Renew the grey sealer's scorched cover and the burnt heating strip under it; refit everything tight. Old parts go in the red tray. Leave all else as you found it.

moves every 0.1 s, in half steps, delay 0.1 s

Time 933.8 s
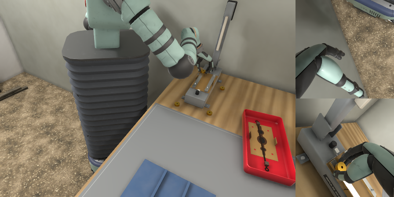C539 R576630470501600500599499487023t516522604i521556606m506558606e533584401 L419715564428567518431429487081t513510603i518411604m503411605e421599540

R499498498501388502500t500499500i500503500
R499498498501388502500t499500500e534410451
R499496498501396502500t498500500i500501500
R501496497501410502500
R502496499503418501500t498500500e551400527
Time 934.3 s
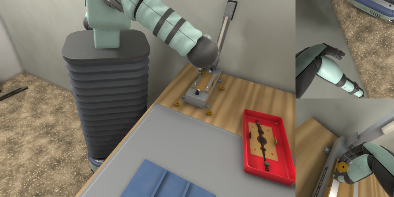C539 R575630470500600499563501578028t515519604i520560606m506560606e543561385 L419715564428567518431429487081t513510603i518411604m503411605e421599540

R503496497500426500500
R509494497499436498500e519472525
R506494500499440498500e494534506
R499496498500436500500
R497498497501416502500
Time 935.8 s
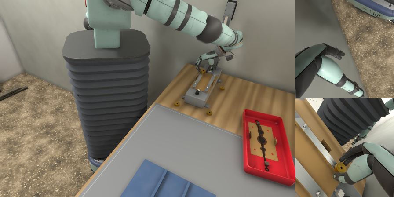C539 R576630470500600500405500533028t513519604i520560606m506560606e553558418 L419715564428567518431429487081t513510603i518411604m503411605e421599540

R497498499500504500500t500504500i500494499m500494499
R499498498500508500500t500504500i500495500m500494500
R499496498500510500500t500504500i500497500
R497496499500516500500t501510497i499497499m499496498
R497498499499526498500t503530487i498487495m499486493
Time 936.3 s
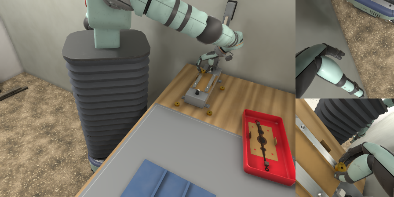C539 R576630470500600500407500537020t513522605i520555605m506556606e553558416 L419715564428567518431429487081t513510603i518411604m503411605e421599540

R499498498499544498500t506543473i497479490m499479487
R497496499500560500500t506540476i497480491m499480489
R496496499500580500500t506539478i495480492m500480490e490492425
R496496499500598500500t507535481i494483493m501481491
R498496501502606499500t506532484i498484494m501484493
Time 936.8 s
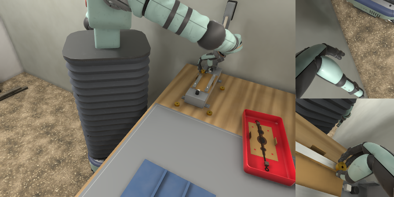C539 R576630470500600499436501576015t511526603i520553604m503553604e552557403 L419715564428567518431429487081t513510603i518411604m503411605e421599540

R500498500502604499500t504527488i500486495m501487494e495458441
R497498499502586499500t503521492i498489497m498490496
R497496499502566499500t503515495i498493498m499493497
R496498499501556502500t502511497i499495498m500495498e502476493
R494498502501560502500t502508499i499495499m501495499e473546471
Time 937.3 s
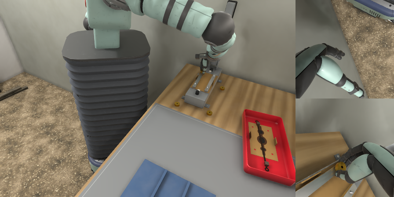C539 R576630470500600499515500599016t513525604i520554605m505554605e552546390 L419715564428567518431429487081t513510603i518411604m503411605e420599539

R494498502498582501500t502510497i499494498m500493498e447604461
R499498498499602498500t505518495i498493498m500490497
R501498496501610496500t505518494m500489496
R501498497499610496500t505519493i498490497m500488495
R502498499497610499500t503519493
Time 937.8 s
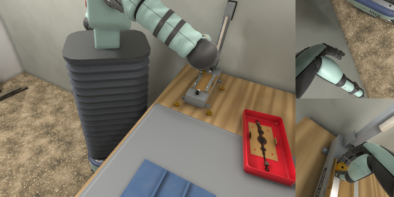C539 R576630470499600500581501559017t513525604i520555605m505555606e541567386 L419715564428567518431429487081t513510603i518411604m503411605e420599539

R500498500497610499500e469580578
R499498498497610499500
R499496498497602499500t502518494m499490496
R497498499497586499500t501517494i498491497m500491496
R497498497496564501500t501516495i498492498m500492497
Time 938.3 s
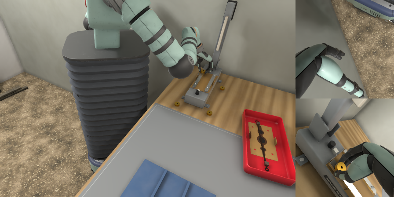C539 R576630470500600501593501463017t514524604i520554605m505554605e531588407 L419715564428567518431429487081t513510603i518411604m503411605e420599539

R497498497496534501500t501515495e479516545
Ri499493497m500493497
Rt501513496i499493497
hold
R497496497500498500500t500509498i499495499m500495498
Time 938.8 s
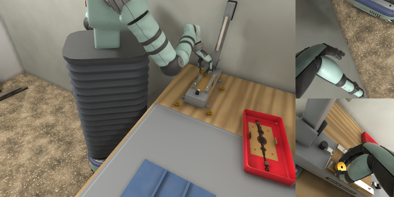C539 R576630470500600500578500437017t514524604i520554605m506554605e525593418 L419715564428567518431429487081t513510603i518411604m503411605e420599540

R499496496500492500500t500502500i500499500m500499500
R499498498500478500500t500499500i500501500m500501500
R499498498500458500500t500499500i500501500m500502500
R499496496501436502500t499498500i500502500m500502500
R499496498501412502500t499498500i500502500m500502500e549434408
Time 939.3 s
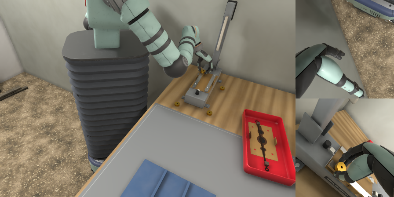C539 R576630470501600500590499457021t514522605i520556605m505556605e529591411 L419715564428567518431429488081t513510603i518411604m503411605e420599540

R499498498501396502500t499497500i500503500m500503500
R499498498501390502500e540416411
R499496498501388502500
R499496498501390502500
R498496501503394501500e534410470
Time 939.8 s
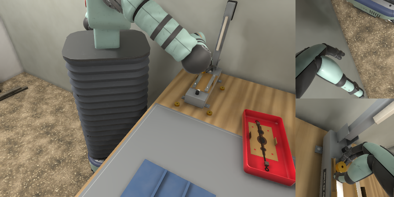C539 R576630470500600499586501552027t513519605i520559605m506559605e540571389 L419715564428567518431429487081t513510603i518411604m503411605e420599539

R500496500503408501500
R500494500503420501500
R500496500501428502500e552402542
R506494498500436500500e537436540
R508494499500442500500e502508512
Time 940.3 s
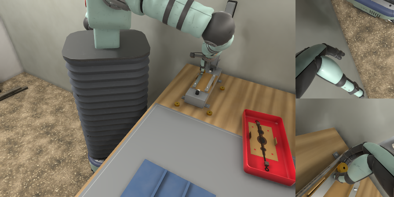C539 R576630470500600499523501597028t513519605i520559605m505560605e551547389 L419715564428567518431429487081t513510603i518411604m503411605e420599540

R503494501501442502500e488550502
R497496499501432502500
R497496499500412500500
R499496503502396499500
R497498503501390502500
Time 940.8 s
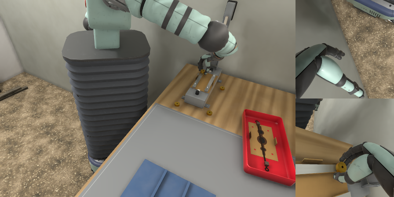C539 R576630469500600499455501589028t513519605i520559605m505560605e551555395 L419715564428567518431429487081t513510603i518411604m503411605e420599539

R499496503500398500500e516502600
R499496503499414498500
R498496501497440499500
R497496499497472499500
hold
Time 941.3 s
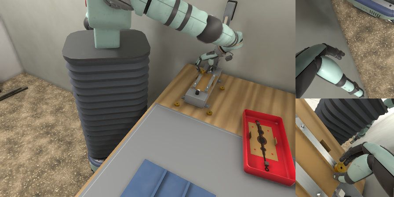C539 R576630470499600501406499534028t513519605i520559605m505560605e553558417 L419715564428567518431429488081t513510603i518411604m503411605e421599540

hold
hold
R499498498500502500500t500506500i500496500m500495500
R499498498500504500500
R499498498500506500500i500496500m500495500
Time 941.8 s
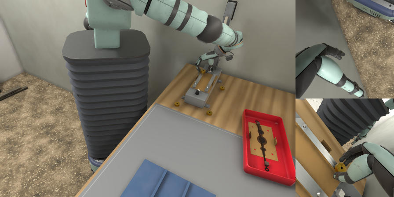C539 R576630470500600500406500534024t513521605i520558605m505557605e553557418 L419715564428567518431429487081t513510603i518411604m503411605e421599540

R497496499500510500500t500506499i499499500m500498499
R497496499500518500500t502520493i498492498m499491496
R498498501500526500500t504533484i498485494m499485492
R498496501500542500500t504533484m499485493
R496496501500560500500t502527489i498488496m500486495
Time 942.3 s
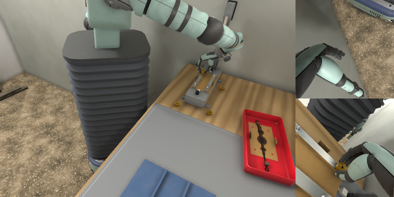C539 R576630470500600500413500550016t514525604i520554605m505555604e553558414 L419715564428567518431429487081t513510603i518411604m503411605e421599540

R496496501500582500500t500522492i498491498m500488496e491490421
R498496501499598498500t500521492i498492498m500489496
R500496500499604498500t500519493i499493498m499491496
R500498500502604499500t500517494i499494498m499492497e494456443
R500498500502584499500t500515495
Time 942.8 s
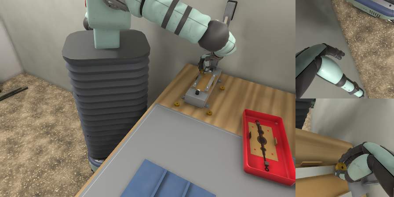C539 R576630470500600498480502598016t514525604i521554605m505555605e551554394 L419715564428567518431429487081t513510603i518411604m503411605e420599539

R502496499502562499500t499514496i498495498m500492497e518436504
R500496500503552501500i498494498m500491496e511462503
R496498501501550502500t500518494i498492498m500489496e484526476
R496498501498570501500t501517494m500490496e453596454
R501498497499594498500t503519493i499494498m500489496
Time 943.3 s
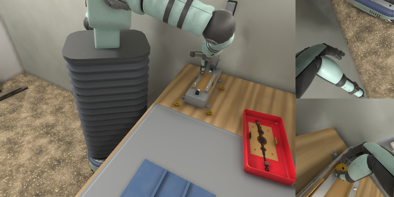C539 R575630470499600499537501593016t511525604i520553604m505556605e551546390 L420715564428567518431429488081t513510603i518411604m503411605e421599540

R505496496501608496500
R503496497499610496500m500488495
R503498497499610498500t501520493i498491498m500486495
R503498497499610498500t501521492i498490497m500486494
R503496495497610499500
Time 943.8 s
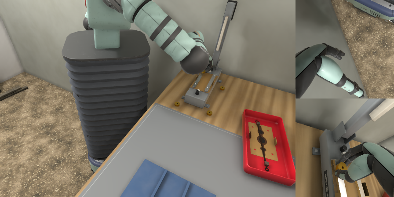C539 R576630471499600501598501519016t514526604i520554605m505556605e539573391 L419715564428567518431429488081t513510603i518411604m503411605e420599539

R500498494497608499500t500516495i499494498m499490497
R498498494497594499500t499513496i499496498m499492497e454562595
R498496494497574499500
R496498495498544501500t499514495i499495498m500491496e460532558
R496498495500518500500t501517495i499494499
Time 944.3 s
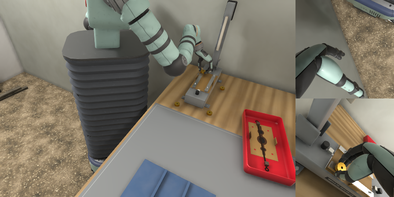C539 R576630470500600500580500440017t512525604i520554604m505555605e528591414 L419715565428567518431429488081t513510603i518411604m503411605e420599539

Rt502519493i498492498m500490496
Rt503522492i498490497m499489495
Rt502519494i498492498m499491497
R499498496500492500500t501508498i499497499m500496499
R499498496500484500500t500499500i500501500m500501500
R499498496500468500500t500499500i500501500
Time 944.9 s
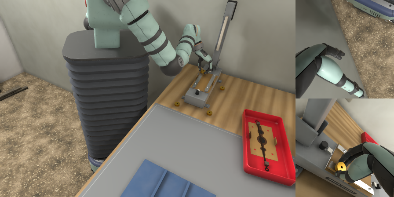C539 R576630470500600500579500438017t512525604i520554605m506555605e526593417 L419715564428567518431429488081t513510603i518411604m503411605e421599540

R499498496500450500500t500498500i500502500m500502500
R499498498501430502500t499498500i500502500m500502500e546448422
R499498498501412502500t499497500i500503500m500504500
R499498498501402502500m500502500
R497498499501400502500t500498500i500501500
